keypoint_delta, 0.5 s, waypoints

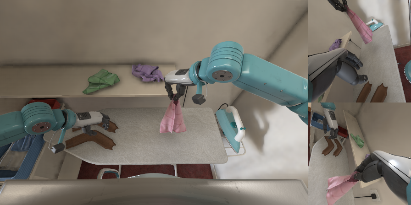R 69 391 306, 0 100 0, -74 0 67, 0, tips 14 38 125, 21 48 125, 9 50 126. L -224 526 237, 0 100 1, -79 0 -61, 31, tips 15 -24 124, 21 -70 125, 4 -70 125. Base. Head 0 54. Camera 1699, 0 81 58, 100 0 0

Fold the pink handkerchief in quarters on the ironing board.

R500500500t505534484i497479489m497488494 L500500500504499502497499497t500500500i500500500m500500500 B500500500
